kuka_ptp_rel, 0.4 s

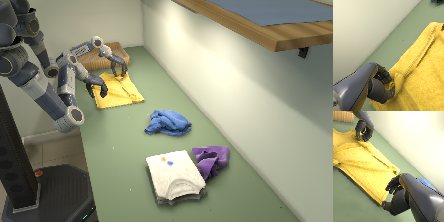R joints 12 33 -83 111 1 -97 63, 362 48 855, 0 0 -100, 98 21 0, 28, tips 15 25 125, 21 68 125, 4 68 125, -13 69 122, -28 71 109. L joints 59 26 -45 90 32 -73 -20, 517 329 817, 0 0 -100, -98 17 0, 22, tips 15 -28 125, 21 -65 125, 4 -66 125, -12 -66 121, -28 -68 109. Torso joints 567. Base. Camera 353 -1200 1563, 25 79 -56, 96 -29 1

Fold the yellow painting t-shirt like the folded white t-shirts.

R: GRIP(27.8)
L: PTP_REL {A1 0.14, A2 -0.47, A3 -0.06, A4 -0.15, A5 -0.20, A6 0.41, A7 -0.35}
L: GRIP(20.9)
L: SET_thumb({thumb_x 0.0, thumb_y -2.3, thumb_z 0.8})
L: SET_index({index_x 0.0, index_y 1.4, index_z 0.0})
L: SET_middle({middle_x 0.0, middle_y 1.4, middle_z 0.0})
L: SET_ring({ring_x 0.0, ring_y 1.5, ring_z 0.0})
L: SET_little({little_x 0.0, little_y 1.9, little_z 0.0})
